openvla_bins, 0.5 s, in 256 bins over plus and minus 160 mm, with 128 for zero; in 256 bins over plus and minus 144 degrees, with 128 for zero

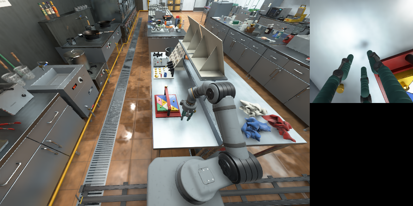R 263 131 908, 1 66 75, -92 30 -25, 44. Base. Camera 1638, 0 -66 -75

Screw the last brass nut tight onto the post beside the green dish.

208 76 169 127 101 96 87 128 128 128
